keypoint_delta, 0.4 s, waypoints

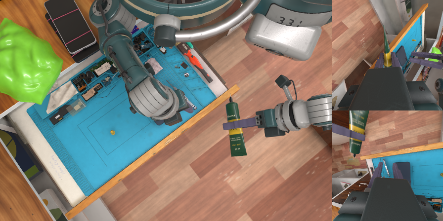R 50 778 150, 33 94 6, -89 33 -33, 29. L 178 801 119, -66 75 -4, -74 -66 -12, 20. Camera 886, 1 98 20, 100 -1 0

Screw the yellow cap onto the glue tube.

R437502485463515510470502489 L486486483507505481490492503
